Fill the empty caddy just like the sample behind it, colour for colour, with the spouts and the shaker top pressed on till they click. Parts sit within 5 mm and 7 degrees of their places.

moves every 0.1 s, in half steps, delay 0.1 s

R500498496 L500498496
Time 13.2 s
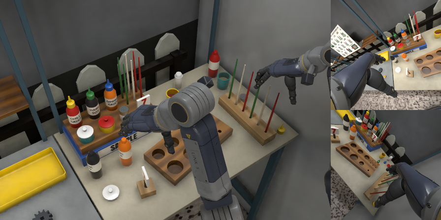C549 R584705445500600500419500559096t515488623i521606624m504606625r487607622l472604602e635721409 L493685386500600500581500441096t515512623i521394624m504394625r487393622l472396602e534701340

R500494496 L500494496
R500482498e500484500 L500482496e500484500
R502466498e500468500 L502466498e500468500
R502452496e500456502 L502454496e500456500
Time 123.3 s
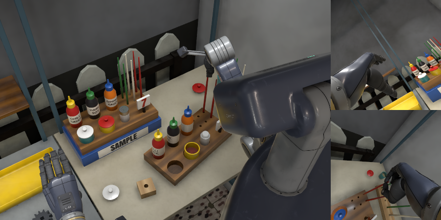C549 R538715478501600510511490599000t518537606i519552608m507544568r490540561l480538555e571724408 L437710376465550579520587454096t515512623i521394624m504394625r487393622l472396602e510732271

hold
R500498496
hold
hold
hold
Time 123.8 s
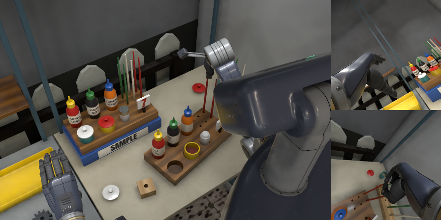C549 R538716478501600510511490599000t518537606i519552608m507544568r490540561l480538555e571724407 L437710376465550579520587454096t515512623i521394624m504394625r487393622l472396602e510732271

R502504498t500501500i500499500m500500505r500500504l499501504
R500510496502500500500m500500504l499501503
R500516496r500500502
R500516496502500498500
R500516496
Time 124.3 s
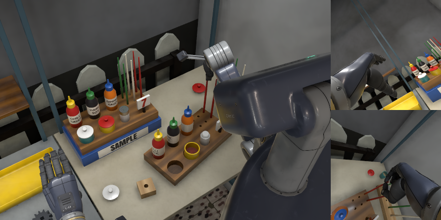C549 R537719477502599511511489599000t517536606i519552608m507544572r490540564l478539558e571726404 L437710376465550579520587454096t515512623i521394624m504394625r487393622l472396602e510732271

R500514496
R502510496m500500499
R502506498
hold
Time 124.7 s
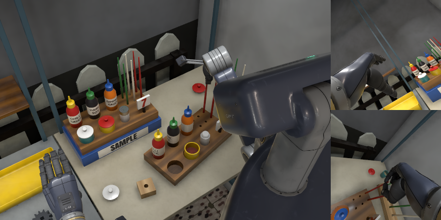C549 R537722477502599511511489599000t517536606i519552608m507544572r490540564l478539558e571727402 L437710376465550579520587454096t515512623i521394624m504394625r487393622l472396602e510732271

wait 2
Rt500501500
R500498496t500501500i500499500
R500496494t500498500i500502500
R500492496t500497500i500503500
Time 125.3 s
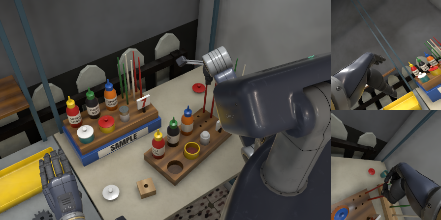C549 R537722477502599511511489599000t517536607i519552609m507544571r490540564l478539558e571727402 L437710376465550579520587454096t515512623i521394624m504394625r487393622l472396602e510732271

R502480498t500495500i499504500
R502468498t500492501i499511500m500500501r500500501
R506462500t500493501i499512500m500500502l500500501e506484532
R512462503t500497499i499509499r500500502
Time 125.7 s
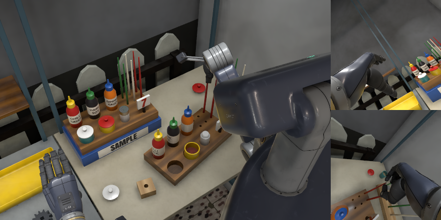C549 R538716477502599511511489599010t517528607i518562608m507544572r490540564l478539558e571725407 L437710376465550579520587454096t515512623i521394624m504394625r487393622l472396602e510732271

R531462512498500502500t500500499m499500502
R549462521l501500501
R570466528498500502500
R584472529496500502500
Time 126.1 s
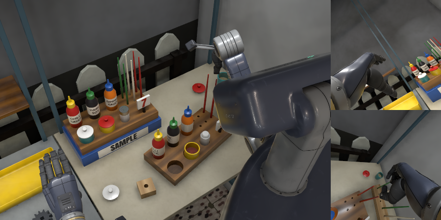C549 R547708481501600510511490599012t517528606i517566608m506544574r490540566l479539559e574721413 L437710376465550579520587454096t515512623i521394624m504394625r487393622l472396602e510732271

R590480529
R588492527498500502500
R573504522498500502500
R557512517498500502500e524498493
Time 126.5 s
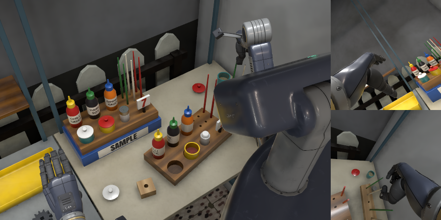C549 R566707488499600507511493599012t517528606i517566608m506544574r490540566l479539559e580719414 L438710376465550579520587454096t515512623i521394624m504394625r487393622l472396602e510732271

R535518510
R514520503
R504514498
hold
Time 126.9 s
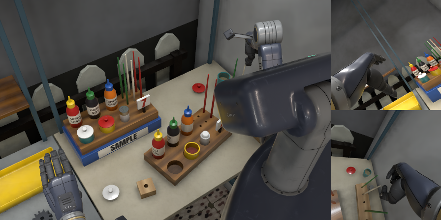C549 R570711489499600506511494599012t517528606i517566608m506544574r490540566l479539559e582720412 L437710376465550579520587454096t515512623i521394624m504394625r487393622l472396602e510732271

hold
hold
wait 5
R500496496
hold
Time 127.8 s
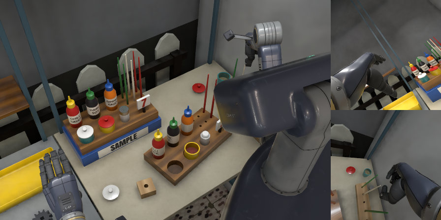C549 R570711489499600507511494599012t517528606i517566608m506544574r490540566l479539559e582720411 L437710376465550579520587454096t515512623i521394624m504394625r487393622l472396602e510732271

hold
hold
R500510496t500505500i500495500
R500522494498502500500
R500534494
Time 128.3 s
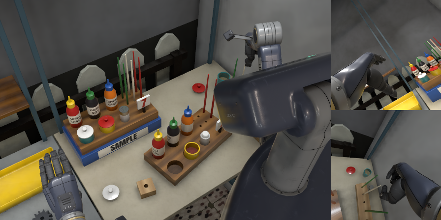C549 R570712489499600506511494599009t517530606i518564608m506544574r490540566l479539559e581721410 L437710376465550579520587454096t515512623i521394624m504394625r487393622l472396602e510732271

R500540496i501495500
R500538496i501495500
R500528498t500501500i501495500
R502514498t500502500i500495500
